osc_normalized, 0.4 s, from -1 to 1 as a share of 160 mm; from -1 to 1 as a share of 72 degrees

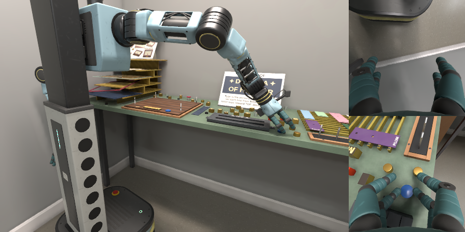R 428 -707 828, 29 -60 -75, -90 -43 0, 40, tips 19 -28 130, 19 28 131, -19 20 132, -19 -20 132. L -41 357 480, -19 0 -98, -98 0 19, 112, tips 19 66 131, 19 -66 131, -19 -66 131, -19 66 131. Base. Camera -405 -775 1074, 76 59 -29, 62 -79 2

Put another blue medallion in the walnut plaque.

[-0.026, 0.138, 0.257, 0.000, 0.000, 0.000, 0.27, 0.000, 0.000, 0.000, 0.000, 0.000, 0.000, 0.000, 0.000, 0.000, 0.000, 0.000, 0.000, 0.000, 0.000, 0.000, 0.000, 0.000, 0.000, -1.00, 0.000, 0.000, 0.000, 0.000, 0.000, 0.000, 0.000, 0.000, 0.000, 0.000, 0.000, 0.000, 0.000, 0.000, 0.000]
